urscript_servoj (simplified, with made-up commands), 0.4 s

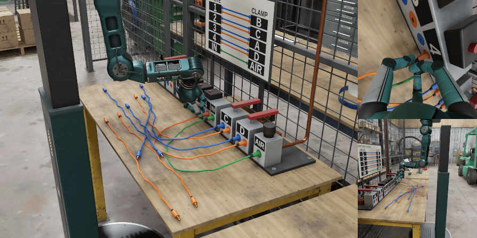R joints 17 -2 95 33 -102 31, 416 -11 883, 45 7 -89, 56 -80 22, 10, tips 0 -14 152, -10 -6 133, -13 7 152. Torso joints 837. Base. Camera -299 -1374 1605, 37 82 -44, 91 -42 -2
servoj([0.2972, -0.0411, 1.6507, 0.5787, -1.7842, 0.5408])
rq_move(237)
set_thumb([0.000, -0.014, 0.152])
set_index([-0.010, -0.006, 0.133])
set_middle([-0.013, 0.007, 0.152])
set_torso([0.837])
set_base([0.000, 0.000, 0.0000])

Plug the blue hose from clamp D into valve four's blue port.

servoj([0.2576, -0.1171, 1.8151, 0.5852, -1.8669, 0.5458])
rq_move(238)
set_thumb([0.000, -0.013, 0.151])
set_index([-0.009, -0.005, 0.134])
set_middle([-0.013, 0.008, 0.152])
